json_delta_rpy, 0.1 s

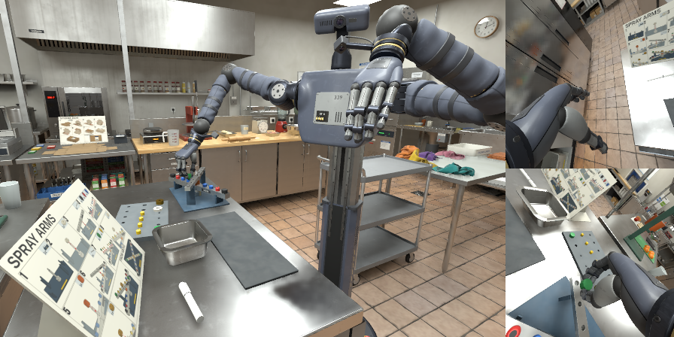R 354 -524 1058, 0 0 -100, 100 0 0, 17, tips 15 28 124, 24 60 125, 6 60 125, -10 42 56, -22 42 51. L 563 237 1328, 0 0 -100, -100 0 0, 96, tips 15 12 123, 21 -106 124, 4 -106 125, -13 -107 122, -28 -104 102. Base. Camera 1100 383 1392, -77 -58 -26, -60 80 1

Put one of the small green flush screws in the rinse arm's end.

{"right": {"position": {"x": 0.7, "y": 1.0, "z": -1.9}, "grip": 0.02}}
